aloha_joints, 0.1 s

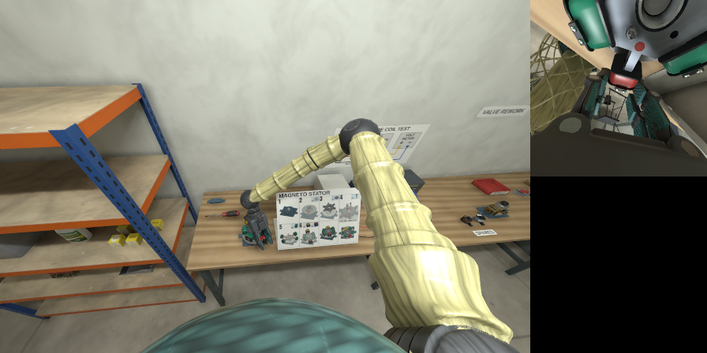R joints 97 24 46 105 -69 -68 -137, 551 -103 79, -44 -19 -88, 39 -92 0, 39. Torso joints 840. Base. Camera 132 -18 876, 73 -15 -66, -21 -98 0
[1.690, 0.413, 0.807, 1.828, -1.201, -1.183, -2.385, 0.34, 0.840, 0.000, 0.000, 0.000]

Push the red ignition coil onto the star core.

[1.690, 0.410, 0.809, 1.820, -1.196, -1.187, -2.391, 0.26, 0.840, 0.000, 0.000, 0.000]
